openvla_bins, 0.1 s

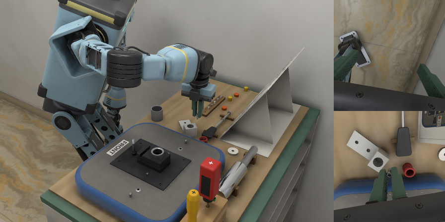R 112 8 1259, 1 84 55, 90 23 -38, 9. L -320 201 2113, -3 79 61, 56 -49 67, 110. Base. Camera 1648, 0 -84 -54

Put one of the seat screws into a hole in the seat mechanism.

122 137 111 128 132 130 0 128 128 128 128 128 128 255 128 128 128
